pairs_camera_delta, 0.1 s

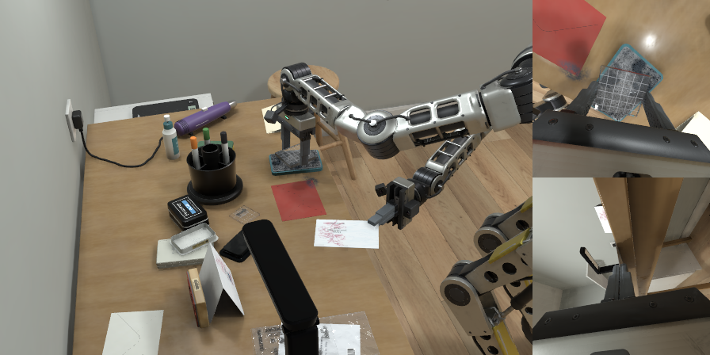R 244 102 1585, -71 44 -56, 6 82 57, 0. L 73 -63 1778, 1 84 54, -50 -46 73, 75. Camera 998, -6 -82 -57

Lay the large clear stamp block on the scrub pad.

R: position x=+0 y=+0 z=+0 grip=+1 | L: position x=+1 y=+6 z=+4 rotation rx=+0.4 ry=+0.1 rz=+0.5 grip=-10
